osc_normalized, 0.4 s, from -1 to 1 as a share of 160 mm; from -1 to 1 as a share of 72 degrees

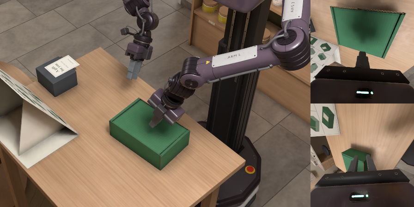R 359 -183 130, 55 13 -83, -83 -6 -56, 25. L 501 39 153, 19 -35 -92, 1 93 -36, 0. Base. Camera 1365 726 1385, -55 -43 -72, -64 76 3

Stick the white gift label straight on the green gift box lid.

[-0.037, -0.548, 0.017, 0.037, -0.213, 0.041, 0.54, 0.110, -0.271, 0.092, 0.033, 0.017, -0.011, 1.00, 0.000, 0.000, 0.000]
